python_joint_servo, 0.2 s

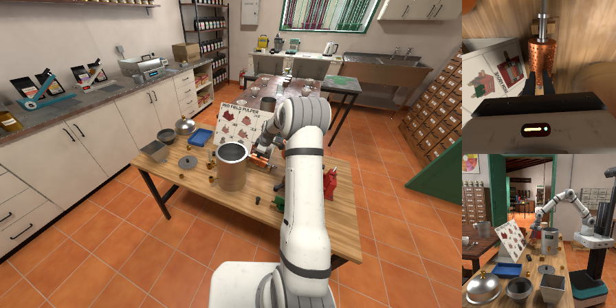R joints 2 40 92 11 34 -77, 705 3 101, 26 9 -96, -89 40 -20, 14. Torso joints 480. Base. Camera 8 152 719, 75 2 -66, 2 -100 0
arm.servo_j([0.031, 0.694, 1.604, 0.186, 0.589, -1.342])
arm.gripper.move(0.014)
torso.move(0.480)
base.move(0.000, 0.000, 0.000)

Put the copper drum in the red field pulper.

arm.servo_j([0.031, 0.694, 1.602, 0.185, 0.591, -1.341])
arm.gripper.move(0.049)
